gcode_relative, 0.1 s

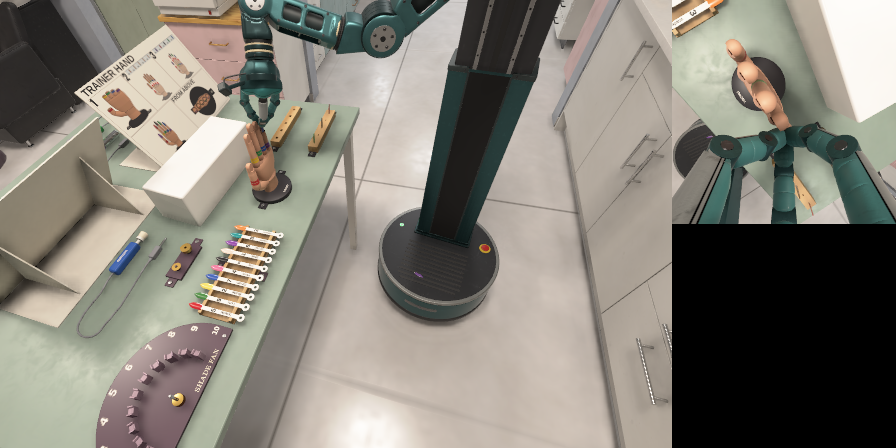R 360 -483 1073, 4 -24 -97, -79 -60 12, 0, tips 0 -6 151, 8 4 152, -5 3 151. Base. Camera 922 9 1556, -54 -30 -79, -41 91 -7

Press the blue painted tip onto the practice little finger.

G91 G1 X0.2 Y-0.2 Z1.1 A0.0 B0.0 C0.0 S6.6
